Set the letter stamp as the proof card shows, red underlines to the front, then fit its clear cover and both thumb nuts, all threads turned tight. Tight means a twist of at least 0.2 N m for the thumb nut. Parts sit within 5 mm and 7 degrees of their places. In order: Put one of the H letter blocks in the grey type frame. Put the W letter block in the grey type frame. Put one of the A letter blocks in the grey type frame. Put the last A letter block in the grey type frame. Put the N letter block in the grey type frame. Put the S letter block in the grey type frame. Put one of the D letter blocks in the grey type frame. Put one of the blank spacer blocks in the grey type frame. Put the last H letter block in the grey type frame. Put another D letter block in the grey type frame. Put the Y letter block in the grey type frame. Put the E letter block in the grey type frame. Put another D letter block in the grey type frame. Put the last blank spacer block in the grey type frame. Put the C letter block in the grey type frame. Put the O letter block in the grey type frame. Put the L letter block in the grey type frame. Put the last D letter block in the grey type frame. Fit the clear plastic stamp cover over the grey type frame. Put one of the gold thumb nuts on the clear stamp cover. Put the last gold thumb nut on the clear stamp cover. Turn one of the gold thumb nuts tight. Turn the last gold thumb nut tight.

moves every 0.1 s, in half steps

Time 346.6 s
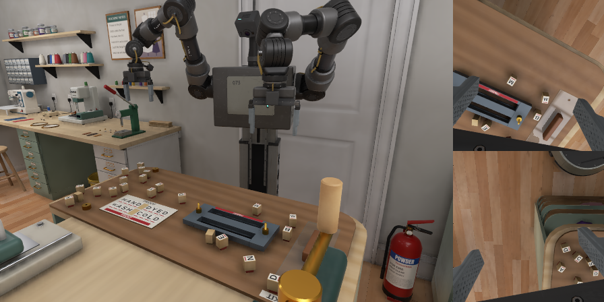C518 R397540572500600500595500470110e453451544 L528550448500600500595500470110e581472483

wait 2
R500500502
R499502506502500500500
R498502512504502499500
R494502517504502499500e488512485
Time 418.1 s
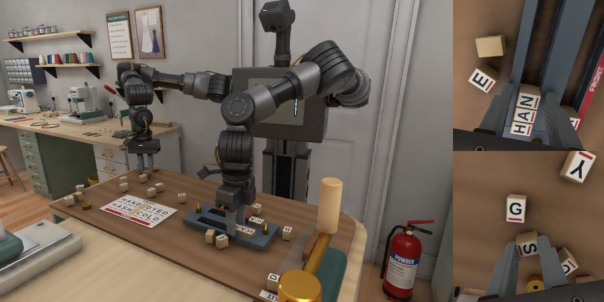C518 R418601505500600500401500513024e395512557 L500600405499600504553497585037e555505426

hold
R502486502 L500488500500496500500
R502468500 L502476498500490500500
R509450491500496502500 L505470491500472500500
R521442479500492502500e507460477 L508476485500452500500
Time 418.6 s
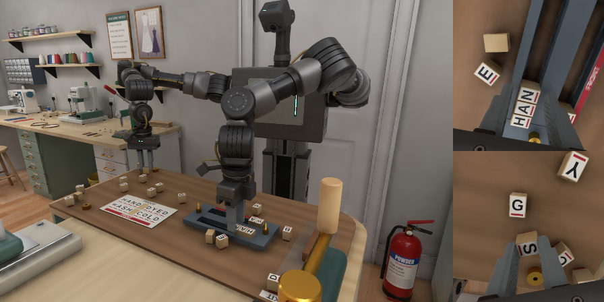C518 R418595504500600500401500512024e395510557 L500596405499600504545497589037e556503426

R547454456498484502500e513452442 L511486476498430498500
R570472430498474502500e518450407 L513494472498414498500
R586486414498468502500e527458380 L512498470500408500500
R593490407496466502500e538464372 L512500470500408502500
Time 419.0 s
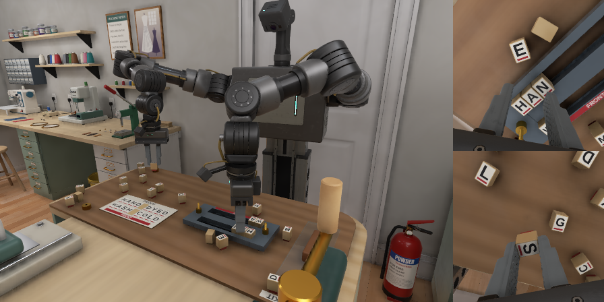C518 R430588492498600499400498496024e399500540 L502594400498600502491498600037e558506424

R597492407496466502500e550468369 L512498470500408502500
R597494407496466502500e558474371 L513498474500408500500
R597496407496464502500e567480378 L511496474500408500500e507512493
R597496405496464502500e576484383 L511498472500406502500e507510493
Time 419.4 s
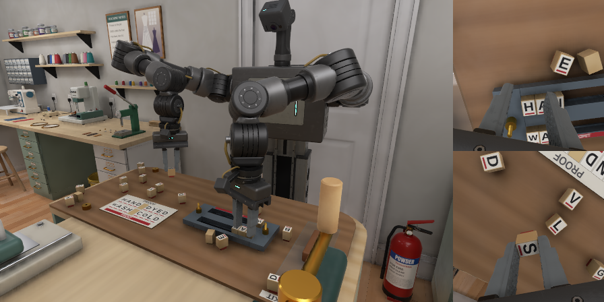C518 R450587473496600496404495472024e411494513 L505594394496600500432497574037e561510421

R597498405496464502500e583490390 L512500470500406502500e509506493
R598498403495464505500e588494398 L512500470501406504500e509506493
R599502405495464505500e596498403 L513500472502406504500e507504495
R599502405497464504500 L513498472502406504500e509506495
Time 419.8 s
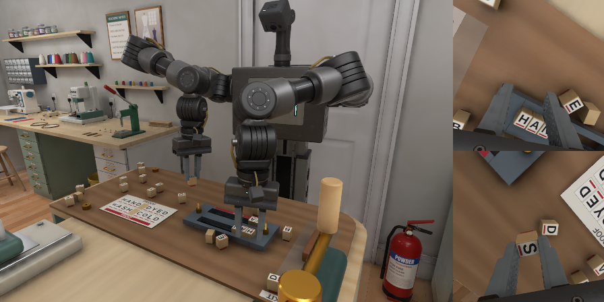C518 R470587453495600493415492449024e429493491 L507594388495600498401495516037e563511420

R595504407497466504500 L513498472502408504500e507506495
R597506405497464506500 L511500472503408506500e507508495
R595506405497464506500 L511500472503408506500e504502498
R595508407497466506500 L513500472503406506500e502504498
